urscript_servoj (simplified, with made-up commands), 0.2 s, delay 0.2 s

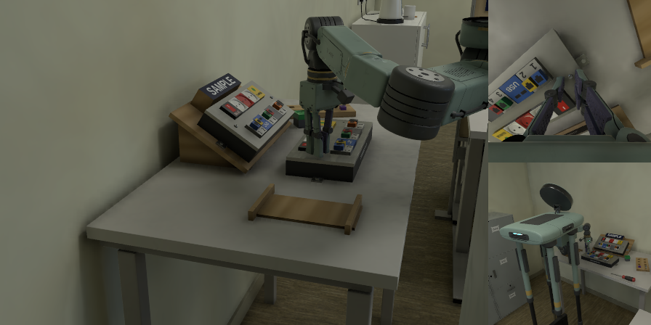R joints -66 91 77 135 79 99 154, 559 -4 67, 0 0 -100, 69 72 0, 18. Torso joints 617. Base. Camera 495 1167 464, 18 -92 -35, -98 -19 -1
servoj([-1.1592, 1.5963, 1.3355, 2.3528, 1.3868, 1.7198, 2.6944])
rq_move(216)
set_torso([0.617])
set_base([0.000, 0.000, 0.0000])

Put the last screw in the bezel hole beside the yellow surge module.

servoj([-0.9565, 1.7252, 1.2843, 2.3105, 1.2657, 1.6754, 2.1513])
rq_move(211)
set_base([0.000, 0.000, -0.0001])
